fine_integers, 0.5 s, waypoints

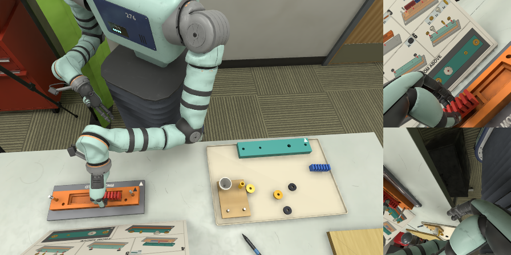R 307 -19 133, 43 87 25, -21 36 -91, 81, tips 13 -10 103, 18 89 104, 3 90 105. L 519 140 66, 3 -3 -100, -85 -53 -1, 16, tips 12 -23 105, 18 -50 106, 4 -52 105. Base. Camera 550 440 792, -45 -21 -87, -47 88 3
30723,-1906,13344,-12135,5271,-935,8060,1261,-1034,10330,1784,8898,10428,339,8963,10528,51864,14003,6647,27404,-15101,585,1554,1215,-2288,10450,1754,-5037,10586,412,-5167,10541,0,0,0

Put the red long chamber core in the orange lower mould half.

30728,-1910,13343,-12149,5257,-950,8060,1258,-1031,10331,1785,8895,10429,337,8960,10529,51784,13796,6402,28329,-14858,2552,61,1377,-3417,10123,1720,-4229,10288,338,-4750,10359,18,-7,-3
